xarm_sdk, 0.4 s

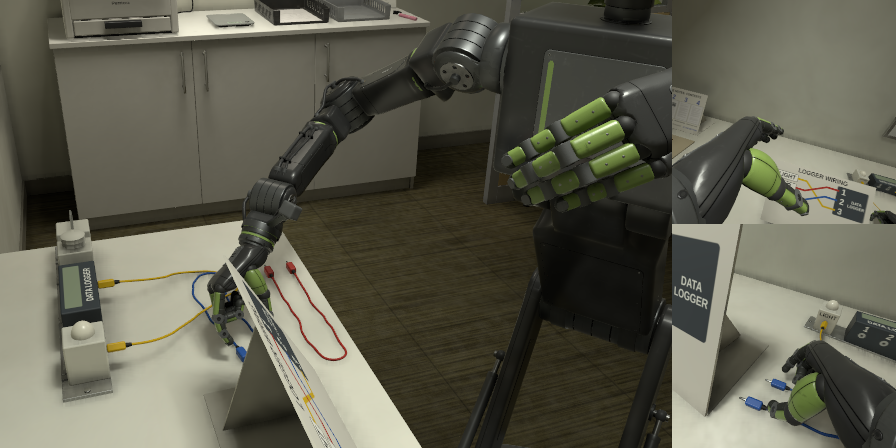R 390 -401 41, 21 45 -87, 90 -43 0, 30, tips 15 15 124, 15 78 125, 6 44 74, -10 40 66, -21 39 60. L 527 72 492, 4 -76 -65, -98 9 -17, 96, tips 15 12 123, 21 -106 124, 4 -106 125, -13 -107 122, -28 -104 102. Base. Camera 1120 249 719, -75 -49 -45, -56 83 2
right.set_servo_cartesian([389.6, -400.9, 41.2, -179.9, -29.8, 64.7])
right.set_gripper_position(269)
right.move_thumb(15.3, 15.4, 124.4)
right.move_index(15.2, 78.0, 125.1)
right.move_middle(6.2, 43.6, 74.0)
right.move_ring(-9.8, 40.0, 66.3)
right.move_little(-21.0, 39.2, 59.6)
left.set_servo_cartesian([527.4, 72.5, 492.5, -165.6, -48.2, -105.8])
left.set_gripper_position(850)
left.move_thumb(15.0, 12.0, 123.1)
left.move_index(21.1, -105.6, 124.2)
left.move_middle(4.0, -106.2, 125.3)
left.move_ring(-12.6, -106.9, 121.5)
left.move_little(-28.1, -104.4, 102.2)
base.move(0.0, 0.0, 0.0)

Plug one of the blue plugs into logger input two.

right.set_servo_cartesian([398.8, -405.9, 28.4, -180.5, -29.9, 63.8])
right.set_gripper_position(201)
right.move_thumb(15.3, 20.4, 124.4)
right.move_index(15.2, 73.0, 125.1)
right.move_middle(6.3, 43.9, 73.4)
right.move_ring(-9.9, 39.8, 65.9)
right.move_little(-20.7, 39.2, 59.7)
left.set_servo_cartesian([527.6, 72.3, 492.4, -165.6, -48.3, -105.8])
